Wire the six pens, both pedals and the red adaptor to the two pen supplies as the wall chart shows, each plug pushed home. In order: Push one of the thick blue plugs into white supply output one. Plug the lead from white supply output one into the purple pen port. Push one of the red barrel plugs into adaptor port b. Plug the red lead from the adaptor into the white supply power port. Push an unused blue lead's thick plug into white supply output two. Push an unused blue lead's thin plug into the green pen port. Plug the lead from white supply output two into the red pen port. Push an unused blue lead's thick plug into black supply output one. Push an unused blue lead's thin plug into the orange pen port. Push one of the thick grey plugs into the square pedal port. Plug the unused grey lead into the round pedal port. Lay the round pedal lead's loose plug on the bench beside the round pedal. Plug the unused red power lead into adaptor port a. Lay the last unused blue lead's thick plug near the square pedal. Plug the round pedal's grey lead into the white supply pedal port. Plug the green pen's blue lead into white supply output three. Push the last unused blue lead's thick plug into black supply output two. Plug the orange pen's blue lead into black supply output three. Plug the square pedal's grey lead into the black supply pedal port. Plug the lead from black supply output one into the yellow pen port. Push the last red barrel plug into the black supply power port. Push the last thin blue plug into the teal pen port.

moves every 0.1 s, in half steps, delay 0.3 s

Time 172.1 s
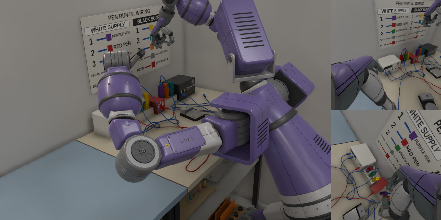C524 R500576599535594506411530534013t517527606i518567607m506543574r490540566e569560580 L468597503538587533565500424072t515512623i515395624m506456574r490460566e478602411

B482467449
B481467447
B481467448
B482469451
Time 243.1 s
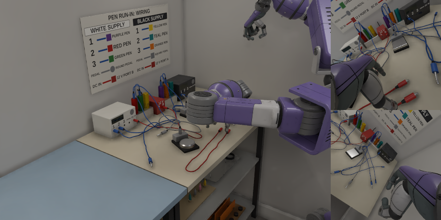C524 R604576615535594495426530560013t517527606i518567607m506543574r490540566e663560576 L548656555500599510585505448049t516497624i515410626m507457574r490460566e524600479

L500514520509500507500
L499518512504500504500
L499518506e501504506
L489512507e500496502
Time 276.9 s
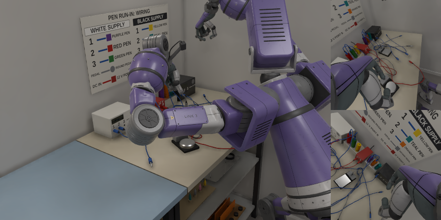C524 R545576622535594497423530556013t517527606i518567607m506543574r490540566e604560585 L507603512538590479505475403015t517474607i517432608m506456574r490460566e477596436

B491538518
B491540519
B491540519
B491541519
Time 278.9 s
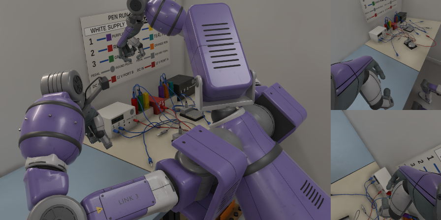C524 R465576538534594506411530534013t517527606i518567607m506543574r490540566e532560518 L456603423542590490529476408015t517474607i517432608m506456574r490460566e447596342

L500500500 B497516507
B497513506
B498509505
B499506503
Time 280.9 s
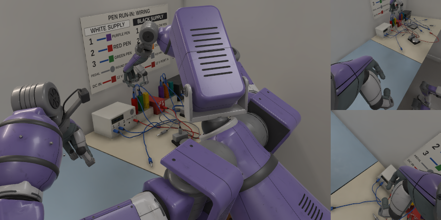C524 R471608541517598492413519546013t517527606i518567607m506543574r490540566e557582531 L450603408543590491533476409015t517474607i517432608m506456574r490460566e444596329

R559600558493522523500e592556495
R557596554492522521500e583546488
R552592550494520519500e571538484
R550592549496516517500
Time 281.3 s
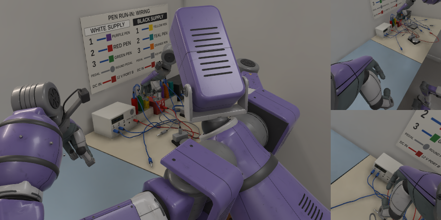C524 R482628553499599483419509558013t517527606i518567607m506543574r490540566e577595532 L450603408543590491533476409015t517474607i517432608m506456574r490460566e444596329

R541574540497512512500
R532562531499508508500
R518550518
R507540509
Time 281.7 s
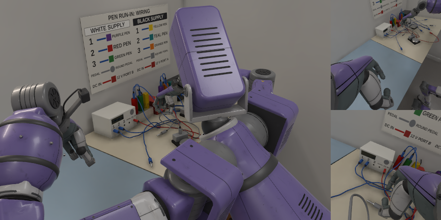C524 R492647563484597480427502568013t517527606i518567607m506543574r490540566e589602529 L450603408543590491533476409015t517474607i517432608m506456574r490460566e444596329

R502522504
hold
hold
hold
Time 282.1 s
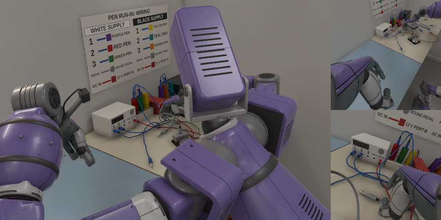C524 R496657567481596480428500570013t517527606i518567607m506543574r490540566e591604529 L450603408543590491533475409015t517474607i517432608m506456574r490460566e444596329

R486516486
R475530473
R475536475
R484530484
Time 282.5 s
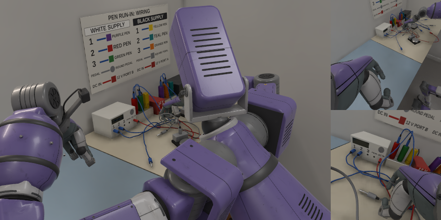C524 R495658566481596481429500570013t517527606i518567607m506543574r490540566e590604529 L450603408543590491533475409015t517474607i517432608m506456574r490460566e444596329

R491528491
R493522495
R498518496
R500514498
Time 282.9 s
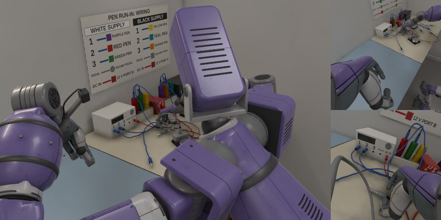C524 R491664562481596481428500570013t517527606i518567607m506543574r490540566e588606530 L450603408543590491533475409015t517474607i517432608m506456574r490460566e444596329

hold
R500504500
hold
hold
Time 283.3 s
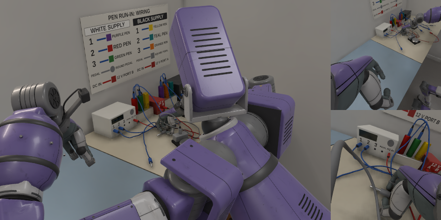C524 R491667561481596481428500570013t517527606i518567607m506543574r490540566e587606530 L450603408543590491533475409015t517474607i517432608m506456574r490460566e444596329

Rt500505500i500495500
hold
Ri500495500
Ri501495500
hold
Rt500502500i501495500
Rt500500501i499500500
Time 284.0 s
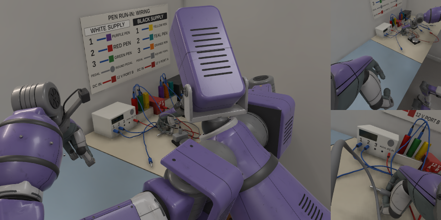C524 R491667561481596481428500570006t518532606i518561607m506543574r490540566e587606530 L450603408543590491533475409015t517474607i517432608m506456574r490460566e444596329

Rt501506497i501494496m500500499r500500499
Rt502514492i503487491m500500497r500500497
Rt502520488i504481487
R500502500t501514493i503486492m500500497r500500497
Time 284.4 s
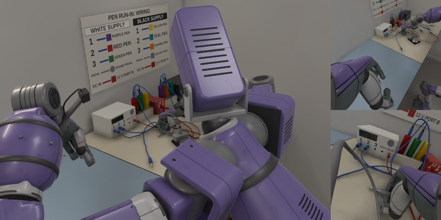C524 R490667561481596481428500570003t518533606i518559608m506543574r490540566e587606530 L450603408543590491533475409015t517474607i517432608m506456574r490460566e444596329

R500502500t501511496i502489495m500500497r500500497
R500504500t500507497i501492497m500500497r500500497
Rt501510496i502489496m500500497r500500497
Rt501512494i502487493m500500497r500500497
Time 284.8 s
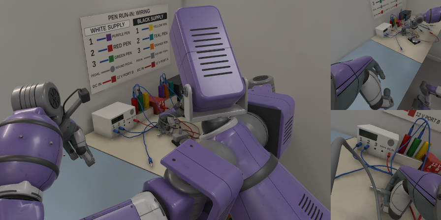C524 R491667561481596481428500570000t518535605i519557606m507543570r490540563e587607530 L450603408543590491533475409015t517474607i517432608m506456574r490460566e444596329

R500504500t502514493i503485492m500500497
Rt502517491i502484490m500500497r500501498
Rt502518489i501482488r500501498
Rt503519488i503481487m500501498
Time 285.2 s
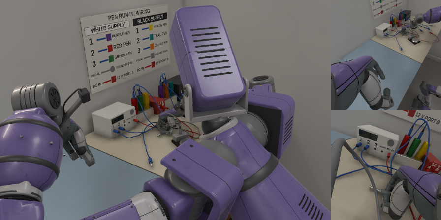C524 R491667561481596481428500570000t518535605i521557607m507544566r490540559e587607530 L450603408543590491533475409015t517474607i517432608m506456574r490460566e444596329

Rt503519489r499501499
Ri504482488m500501499
R502498500
R502486500
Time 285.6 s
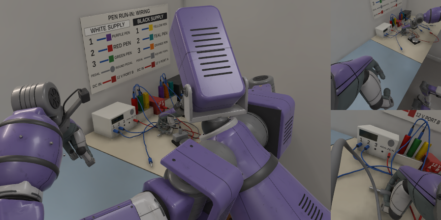C524 R490667561481596481428500570000t517535605i519557607m507544563r490541557e587607530 L450603408543590491533475409015t517474607i517432608m506456574r490460566e444596329

R500470500498500500500t503517490i504483489r500501499
R498456500494504501500t502513493i503486492m500501499
R496454502487514495500t502509496i502490495m500501498r500501498
R490466503477524491500t501507497i502491496m500500499r500501499
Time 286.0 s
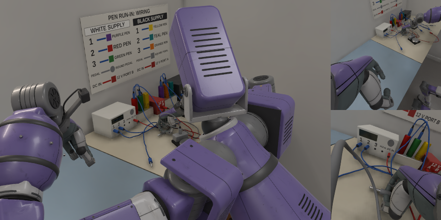C524 R491666561481596480429500570001t517535605i519557607m507545563r489542556e588606530 L450603408543590491533475409015t517474607i517432608m506456574r490460566e444596329

R482476502470532487500i502491495
R478486501470536483500t501508496m500500501r500500501
R476490501476536481500
R474494499479538478500
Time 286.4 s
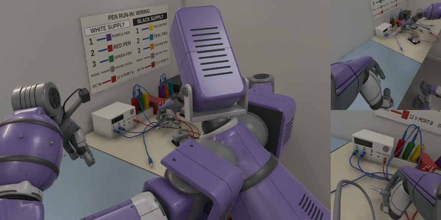C524 R489658561482594471438512577002t518534606i519557608m507545561r489544554e583604531 L450603408543590491533475409015t517474607i517432608m506456574r490460566e444596329

R474496499483540476500e431478510
R473498497491540473500t501510495i501489493
R471498497499540472500t502513493i502487491
R471502497509540473500t501510495i502489493
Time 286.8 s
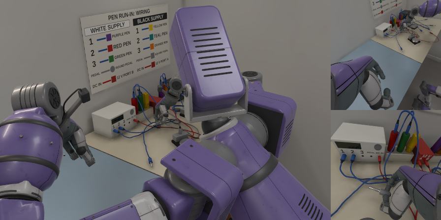C524 R484656561485590459463534587002t518534606i519557608m507546562r489544555e571601534 L450603408543590491533475409015t517474607i517432608m506456574r490460566e444596329

R473500497520538478500t502512493i503487492
R475500497526536483500t502515492i503485491
R475502497533534486500t502517491i504484489
R479504496537530488500t502518490i504482488
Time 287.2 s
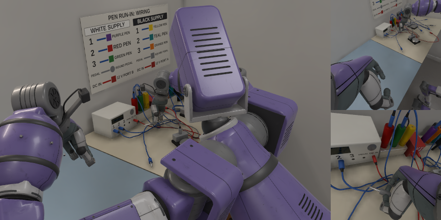C524 R479656560491593464496536593002t518535605i518557607m507546562r489544555e556598534 L450603408543590491533475409015t517474607i517432608m506456574r490460566e444596329

R479504496539528491500t502519489i504481487e448492490
R479504496540528495500e448494488
R482504498540528499500t503517490i504483488e446496486
R482508500542528501500t502513493i503486491
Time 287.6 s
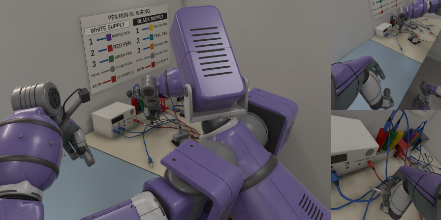C524 R475656561494599488522513597001t518535605i519557607m507546562r489544555e545596532 L450603408543590491533475409015t517474607i517432608m506456574r490460566e444596329

R484508502541528503500t502510495i502489493
R484512502541528503500t501509496i502490494
R482510504541528505500t501508497i502491495
R479512507541528505500t501509496i502490494
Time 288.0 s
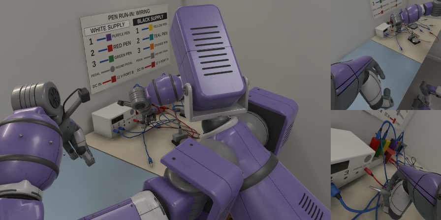C524 R471657562495598519541485590001t518535605i519557607m507546562r489544555e535596529 L450603408543590491533475409015t517474607i517432608m506456574r490460566e445596328

R477512513531520504500t501508496i502491495
R472510521514510502500t501509495i502490494
R476506521t501510495i502489494
R487502510t501511495
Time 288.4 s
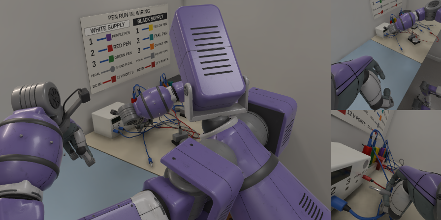C524 R467659564498589546558463572002t518534606i518557608m507546562r489544555e522602523 L450603408543590491533475409015t517474607i517432608m506456574r490460566e444596329

Rt501510496
Ri502489495
hold
R498498502t501510495
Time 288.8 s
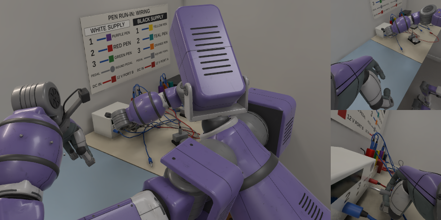C524 R463660567499587549561461569002t518534606i518557608m507546562r489544555e519604521 L450603408543590491533475409015t517474607i517432608m506456574r490460566e444596329

R494498503500498500500
R492498503500496498500
R494498503498496498500
R494498503
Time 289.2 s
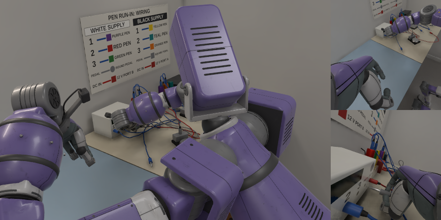C524 R463660567499587549560461570002t518534606i518557608m507546562r489544555e519604521 L450603408543590491533475409015t517474607i517432608m506456574r490460566e445596328

R493498505
R491500505
R493500505
R493500507
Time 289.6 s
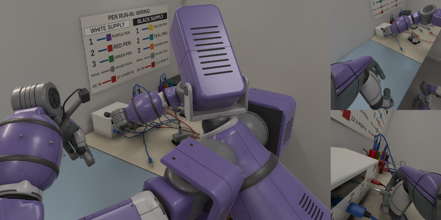C524 R461659568498587548559462571002t518534606i518557608m507546562r489544555e518604521 L450603408543590491533475409015t517474607i517432608m506456574r490460566e445596328

R493500507
R495500505
hold
hold
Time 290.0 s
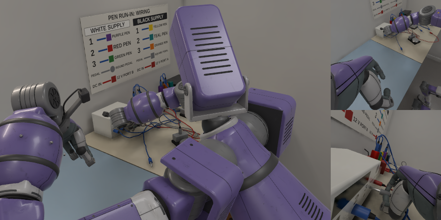C524 R460660569498588548559462571002t518534606i518557608m507546562r489544555e516605520 L450603408543590491533475409015t517474607i517432608m506456574r490460566e445596328

hold
R498500500
hold
R496500502
R493500505
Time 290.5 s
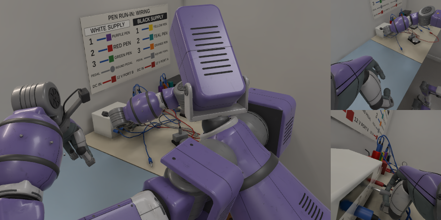C524 R459660570498587548559462571002t518534606i518557608m507546562r489544555e516605519 L450603408543590491533475409015t517474607i517432608m506456574r490460566e445596328

R491500507
R491500507
R489500507t502512494i503487492
R489500509t502514493i503485490
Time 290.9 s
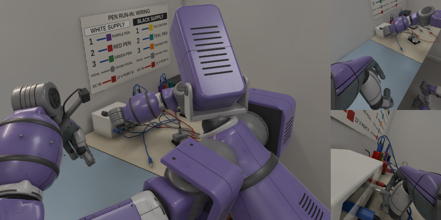C524 R458660570498588548559462571002t518534606i518557608m507546562r489544555e515606518 L450603408543590491533475409015t517474607i517432608m506456574r490460566e445596328

R489500507t503516491i504483488
R489500507t503518490i504482487
R487500510t503520489i504480486
R485500512t504521488i505480485
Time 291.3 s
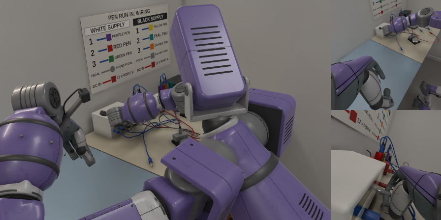C524 R457659572499588548559462571001t517535606i519557608m507546562r489544555e513606517 L450603408543590491533475409015t517474607i517432608m506456574r490460566e445596328

R483500512
R485500512i505480486
R485500512
R485500512
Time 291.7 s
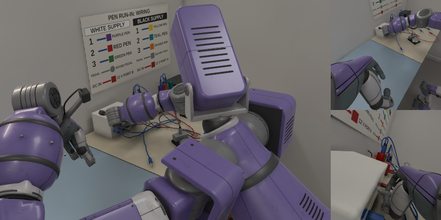C524 R455659573499587548559462571001t516535605i519557608m507546562r489544555e511607515 L451603407542590491533476409015t517474607i517432608m506456574r490460566e445596328

R485500512
hold
hold
hold
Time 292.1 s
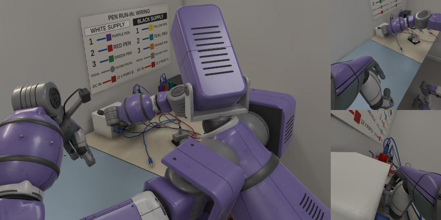C524 R454659574499587549559462571001t515535605i519557608m507546562r489544555e509609513 L451603407542590491533476409015t517474607i517432608m506456574r490460566e445596328

R496500502t503511495i502489494
R502502498t501500500i500499500e505488507
R502502500t500499500i500501500
R502502500t500498500
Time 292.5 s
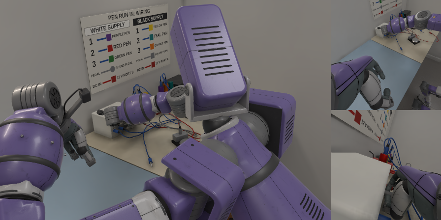C524 R454659574498587549559461571001t514535605i518557608m507546562r489544555e510608514 L451603407542590491533476409015t517474607i517432608m506456574r490460566e445596328

R502500500t500497500i500501499
R500498498t500497500i500501499
R496490496t500496499i500503499
R495478493t500498500i500503500
